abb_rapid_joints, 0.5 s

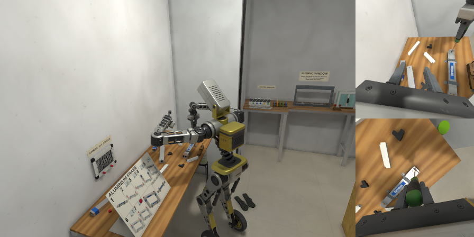R joints 85 28 -77 92 -95 101 67, 468 -99 190, 0 0 -100, -6 -100 0, 28. L joints 110 74 -102 127 -101 44 -4, 472 192 290, 65 -45 -62, -75 -54 -39, 48. Torso joints 415. Base. Camera -946 1119 1061, 74 -54 -39, -61 -79 -6
T_ROB_R: MoveAbsJ [84.5,27.5,-77.0,91.6,-94.7,100.5,66.7], vmax, fine, tool0;
T_ROB_R: g_MoveTo 28.2;
T_ROB_L: MoveAbsJ [110.4,73.7,-101.7,126.5,-100.7,44.0,-4.2], vmax, fine, tool0;
T_ROB_L: g_MoveTo 47.8;
Set_torso [414.8];
Set_base [0.0,0.0,0.0];

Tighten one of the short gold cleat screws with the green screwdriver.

T_ROB_R: MoveAbsJ [83.4,27.4,-76.2,91.8,-95.8,101.0,130.0], vmax, fine, tool0;
T_ROB_R: g_MoveTo 0.0;
T_ROB_L: MoveAbsJ [110.2,73.7,-101.9,126.6,-101.0,43.8,-4.1], vmax, fine, tool0;
Set_torso [416.2];
